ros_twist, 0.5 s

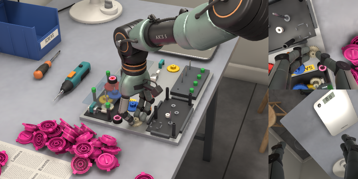R 621 -18 216, 0 0 -100, 0 100 0, 126, tips 0 -75 146, 12 74 147, -12 74 147. L 303 478 30, 0 3 -100, -20 98 3, 12, tips 0 14 146, 12 -16 147, -12 -16 147. Base. Camera -415 923 735, 69 -43 -59, -55 -83 -4

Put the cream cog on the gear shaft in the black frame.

right_twist: {linear: {x: 0.001, y: 0.000, z: 0.000}, angular: {x: 0.00, y: 0.00, z: 0.00}}
right_gripper: {position: 0.126}
right_thumb: {thumb_x: 0.000, thumb_y: 0.000, thumb_z: 0.000}
right_index: {index_x: 0.000, index_y: 0.000, index_z: 0.000}
right_middle: {middle_x: 0.000, middle_y: 0.000, middle_z: 0.000}
left_twist: {linear: {x: -0.008, y: -0.008, z: 0.054}, angular: {x: 0.00, y: 0.00, z: -0.10}}
left_gripper: {position: 0.000}
left_thumb: {thumb_x: 0.000, thumb_y: 0.000, thumb_z: 0.000}
left_index: {index_x: 0.000, index_y: 0.000, index_z: 0.000}
left_middle: {middle_x: 0.000, middle_y: 0.002, middle_z: 0.000}
cmd_vel: {linear: {x: 0.000, y: 0.000}, angular: {z: 0.000}}
